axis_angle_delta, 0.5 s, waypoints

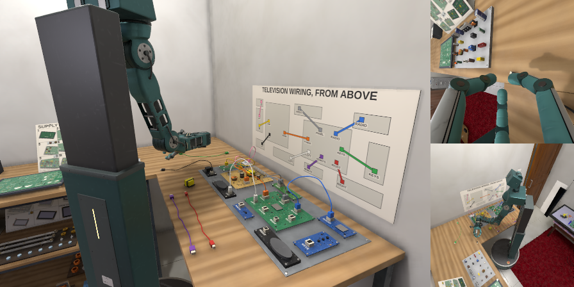R 430 151 897, -9 75 -66, 8 -65 -75, 23, tips 0 -20 152, 18 10 152, -17 10 152. Base. Camera -535 -575 1294, 87 39 -28, 40 -92 -5

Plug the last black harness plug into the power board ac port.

position: 0.0 0.2 -3.8; rotation: 0.04 0.07 1.00 1.3; gripper: 2.4; thumb: 0.0 0.0 0.0; index: 0.0 0.0 0.0; middle: -0.1 0.0 0.0
base: 0.0 0.0 0.0
